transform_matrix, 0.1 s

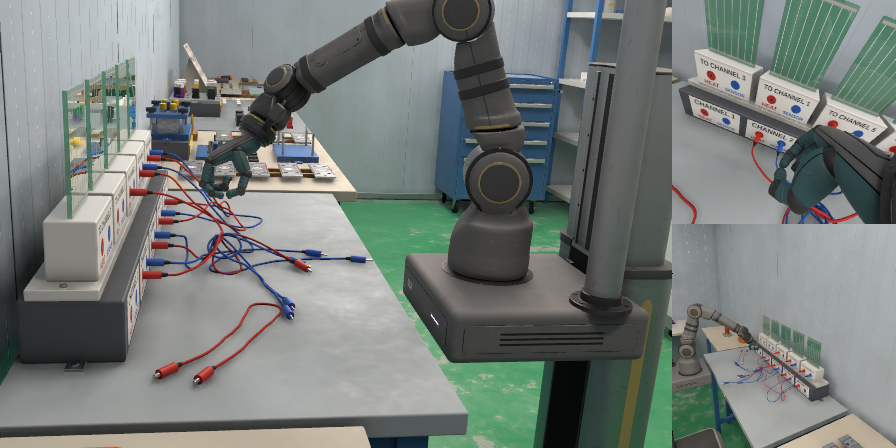R 489 -70 147, -2 41 -91, 98 -17 -10, 0, tips 15 32 90, 16 47 91, 5 36 63. Base. Camera 504 1139 439, -16 -95 -26, -99 15 5
matrix: 0.197 0.980 -0.024 0.489 0.895 -0.170 0.412 -0.070 0.400 -0.103 -0.911 0.147; gripper: 0.000; thumb: 0.015 0.032 0.090; index: 0.016 0.047 0.091; middle: 0.005 0.036 0.063
base: 0.000 0.000 0.000

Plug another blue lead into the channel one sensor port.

matrix: -0.082 0.995 -0.056 0.450 0.866 0.099 0.490 -0.027 0.493 -0.008 -0.870 0.112; gripper: 0.001; thumb: 0.015 0.031 0.090; index: 0.015 0.047 0.091; middle: 0.005 0.037 0.062
